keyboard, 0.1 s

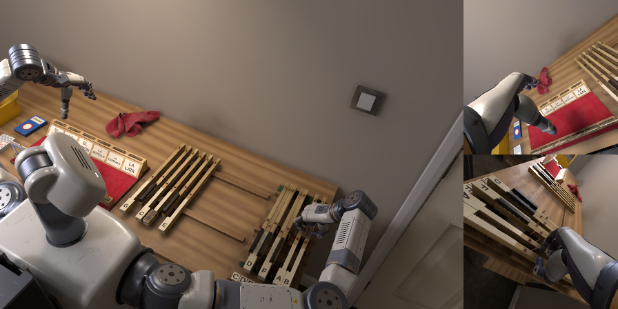R 305 972 652, 0 100 1, -88 -1 47, 6, tips 17 32 107, 18 62 108, 7 44 72, -10 41 64, -21 39 58. L -432 701 906, 0 100 0, -46 0 -89, 96, tips 15 12 123, 21 -106 124, 4 -106 125, -13 -107 122, -28 -104 102. Base. Camera 1031, 4 70 72, 100 -6 0

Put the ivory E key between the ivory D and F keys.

R> a16 r2 w9
